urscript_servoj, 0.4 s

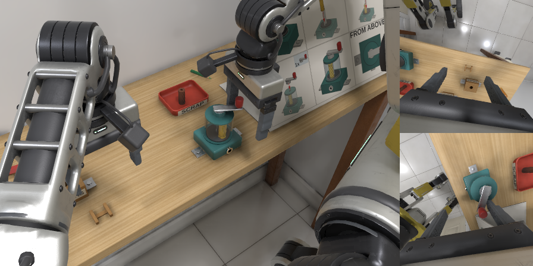R joints 144 15 -121 114 -43 64 5, 325 -33 104, 1 0 -100, 93 -37 0, 91. L joints 122 56 -96 106 -67 104 -142, 390 246 160, 0 0 -100, 26 96 0, 86. Torso joints 291. Base. Camera 70 429 606, 43 -54 -73, -77 -63 1
servoj([2.5059, 0.2626, -2.1132, 1.9869, -0.7579, 1.1212, 0.0817]) # right
rq_move(45) # right
servoj([2.1299, 0.9690, -1.6801, 1.8574, -1.1644, 1.8162, -2.4866]) # left
rq_move(55) # left
set_torso([0.291])
set_base([0.000, 0.000, 0.0000])

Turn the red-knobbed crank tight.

servoj([2.4706, 0.0975, -2.0401, 1.8619, -0.7107, 1.1285, 0.1444]) # right
rq_move(46) # right
servoj([2.1298, 0.9677, -1.6804, 1.8565, -1.1651, 1.8160, -2.4865]) # left
set_base([0.000, 0.000, 0.0004])
